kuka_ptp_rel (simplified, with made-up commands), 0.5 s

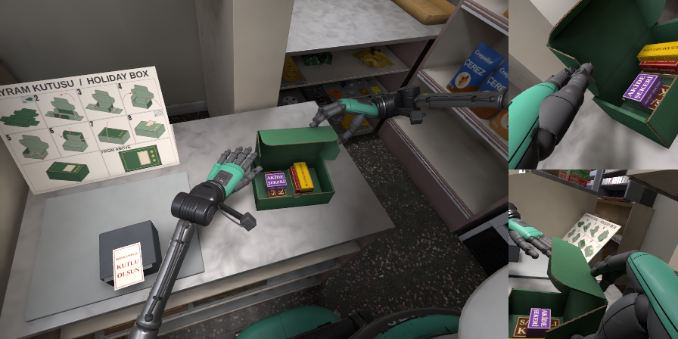R joints -64 141 28 73 38 61 79, 549 -156 189, -11 64 -76, 48 70 53, 69, tips 15 8 125, 24 100 125, 6 84 125, -10 40 65, -21 39 59. L joints 17 38 -23 116 48 -53 -6, 496 110 104, 23 -21 -95, -73 61 -32, 30, tips 56 -104 74, 26 -144 97, 5 -154 102, -17 -144 98, -40 -122 85. Torso joints 283. Base. Camera 148 205 696, 54 -21 -81, -29 -95 5

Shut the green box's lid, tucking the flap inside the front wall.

R: PTP_REL {A1 0.46, A2 -0.05, A3 0.15, A4 0.69, A5 0.08, A6 -0.59, A7 -0.48}
R: GRIP(55.2)
R: SET_thumb({thumb_x -0.3, thumb_y 4.6, thumb_z -0.6})
R: SET_index({index_x -0.1, index_y -5.3, index_z 0.2})
R: SET_middle({middle_x -0.1, middle_y -3.8, middle_z -0.2})
R: SET_ring({ring_x 0.0, ring_y -0.8, ring_z -1.0})
R: SET_little({little_x -0.3, little_y -0.3, little_z -1.0})
L: PTP_REL {A1 2.81, A2 0.68, A3 -1.37, A4 -3.16, A5 7.93, A6 0.29, A7 -7.56}
L: GRIP(29.8)
